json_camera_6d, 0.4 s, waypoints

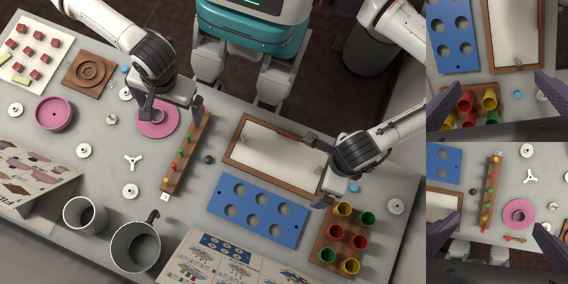R -99 -71 969, 1 29 96, -93 -35 12, 128. L 273 90 1032, 1 29 96, 37 -89 26, 128. Base. Camera 1185, -1 -29 -96
{"right": {"position": [-0.099, -0.071, 0.969], "rotation": [-0.368, 0.891, -0.268, -0.930, -0.349, 0.117], "gripper": 0.128}, "left": {"position": [0.273, 0.090, 1.032], "rotation": [-0.930, -0.350, 0.115, 0.368, -0.892, 0.262], "gripper": 0.128}, "base": [0.000, 0.000, 0.000]}

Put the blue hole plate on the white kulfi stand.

{"right": {"position": [-0.097, -0.070, 0.969], "rotation": [-0.367, 0.891, -0.268, -0.930, -0.349, 0.115], "gripper": 0.128}, "left": {"position": [0.276, 0.090, 1.032], "rotation": [-0.930, -0.351, 0.113, 0.368, -0.891, 0.264], "gripper": 0.128}, "base": [-0.002, 0.000, -0.039]}
